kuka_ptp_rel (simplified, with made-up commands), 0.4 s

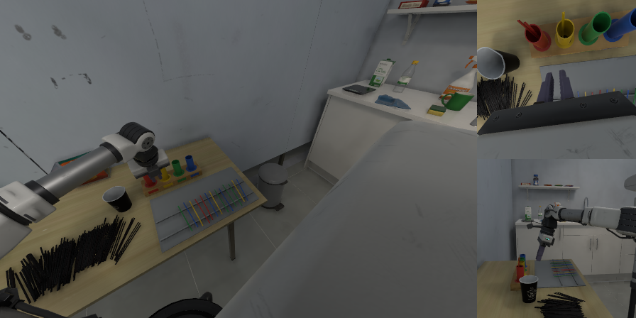R joints -45 102 84 111 93 83 116, 757 -96 126, 31 -2 -95, -6 -100 0, 13. Torso joints 518. Base. Camera 234 -56 569, 58 -50 -64, -66 -75 0

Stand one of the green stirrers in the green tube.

PTP_REL {A1 5.08, A2 -2.31, A3 2.35, A4 -7.77, A5 -11.32, A6 7.27, A7 3.62}
